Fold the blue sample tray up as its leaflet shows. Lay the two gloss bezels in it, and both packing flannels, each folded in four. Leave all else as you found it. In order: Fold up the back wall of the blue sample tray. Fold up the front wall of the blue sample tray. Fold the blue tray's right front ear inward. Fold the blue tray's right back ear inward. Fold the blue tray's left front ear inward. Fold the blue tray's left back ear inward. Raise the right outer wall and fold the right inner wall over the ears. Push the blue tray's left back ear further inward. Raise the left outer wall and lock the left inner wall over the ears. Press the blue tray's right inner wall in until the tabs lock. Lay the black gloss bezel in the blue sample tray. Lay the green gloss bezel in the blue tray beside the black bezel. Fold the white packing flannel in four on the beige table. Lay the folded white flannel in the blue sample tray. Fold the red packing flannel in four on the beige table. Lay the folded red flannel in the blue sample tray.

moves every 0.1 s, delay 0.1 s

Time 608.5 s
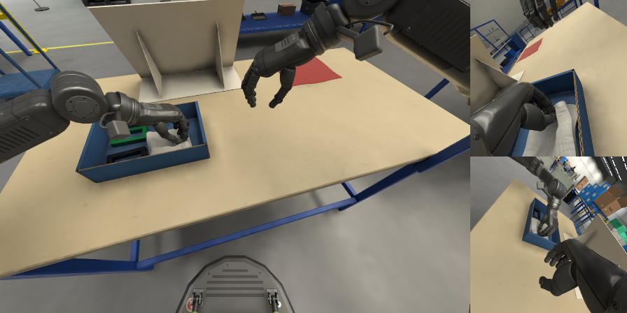C555 R516559329492599508401491507030t515524624i521570625m504570625r488571621l473572609e604536283 L460588325513599503425512435002t515462625i521445626m504444625r488444622l472442609e375553259 E500539

L509499491501505498500
L507499491501505498500
L505497492502505498500t500502500i500498500m500498500r500499500l500498500
L499483495502503497500t500503500i500497500m500497500r500498500l500497500
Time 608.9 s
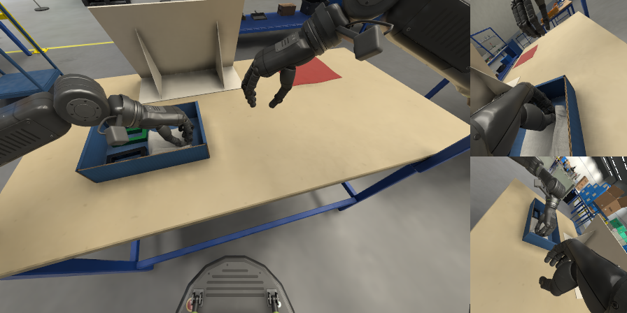C555 R516559329492599508401491507030t515524624i521570625m504570625r488571621l473572609e604536283 L463588321516599503421514440002t515462625i521445626m504444625r488444622l472442609e375554259 E500539

L492469497502502496500t500501500i500498500m500499500r500499500l500499500
L484459499503500496500t500504500i500496500m500496500r500496500l500496500
L480459500503500497500t500502500i500498500m500499500r500498500l500498500
L477461502502500497500t500504500i500496500m500496500r500496500l500496500
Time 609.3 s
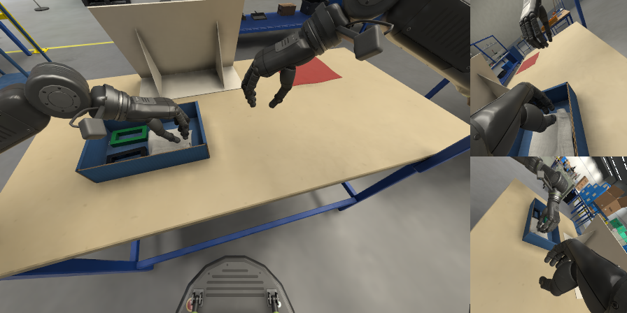C555 R516559329492599508401491507030t515524624i521570625m504570625r488571621l473572609e604536283 L461579320520598506420520443008t515464625i521442626m504442625r488441622l472439609e373552256 E500539

L477464503502500497500
L484475501
hold
hold
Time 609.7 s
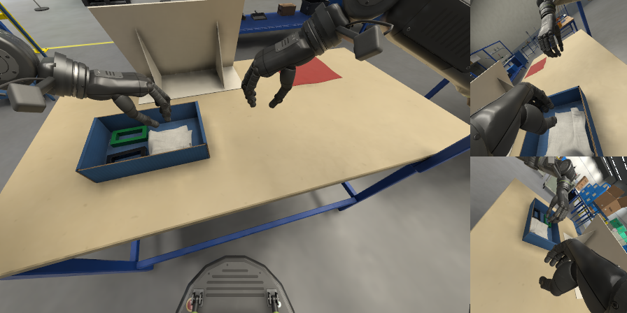C555 R516559329492599508401491507030t515524624i521570625m504570625r488571621l473572609e604536283 L453566321524597509421525444015t515468625i521438626m504438625r488438622l472436609e371550251 E500539

L501499500
hold
R505499502500502501500r500499500
R513499508501506502500
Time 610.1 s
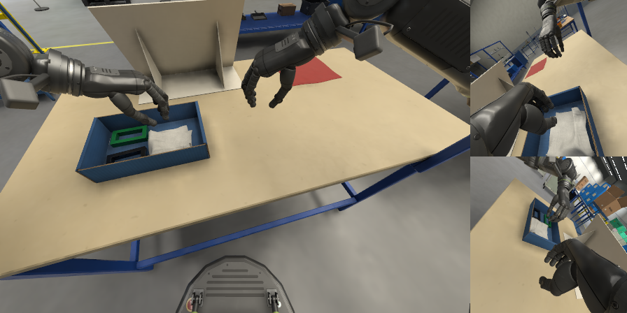C555 R516559329492599508401491507030t515524624i521570625m504570625r488571621l473572609e604536283 L453565321524597509421524444016t515468625i521438626m504438625r488438622l472435609e371550251 E500539

R522500516502510503500t500501500l500499500
R527500521503512504500t501507499i500497500m500498500
R529501524503514504500t500501500i500501500m500499500r500499500l500498500
R530501526504515504500t501506499i500497500m500498500
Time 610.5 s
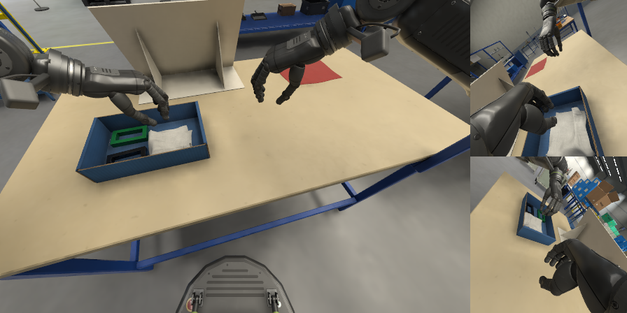C555 R522559334490599511402488518028t515526624i521569625m504569625r488570621l473572609e608537281 L453565321524597509421524444016t515468625i521438626m504438625r488438622l472435609e371550252 E500539

R529501527504515504500t500498501i500499500r500498500 L500499499
R527502527504514504500t500503500i500498500r500499500e509503492
R526502528503514504500t499498501m500499500r500499500l499499500e508502492
R525503529504515504500t500503500i500498500m500499500r500499500
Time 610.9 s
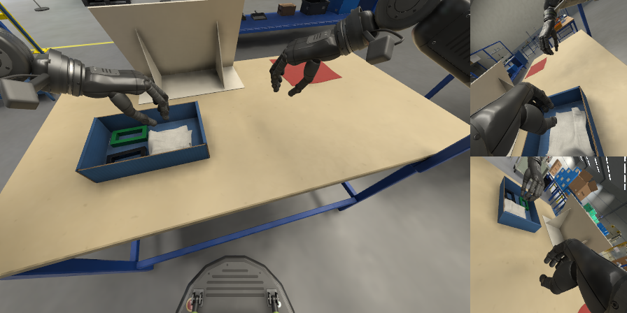C555 R533560345487598517408481535024t515528624i521567625m504567625r488568621l473570609e613540277 L453565321523597509421524444016t515468625i521438626m504438625r488438622l472435609e371550251 E500539

R524504529504515504500t500499500i500499500m500499500l500498500
R523505530504514504500r500499500
R522505531504514505500t500501500r500499500
R521505532504515505500t500506499i500498500m500499500r500499500l500499500
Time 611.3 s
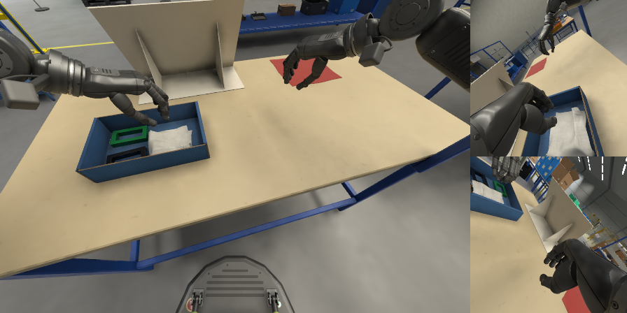C555 R542562357485596524418475551023t515529624i521566625m504566625r488567621l473569609e615541275 L453565321523597509421524444016t515468625i521438626m504438625r488438622l472435609e371550252 E500539

R520506531503515504500t500501500i500501500m500499500r500498500l500499500
R519506532503515504500t500505499i500497500m500498500
R518507532504515504500t500498500i500499500l500499500e494502507
R517509533504515504500t500503500i500498500l500499500e493502507 Le500497500
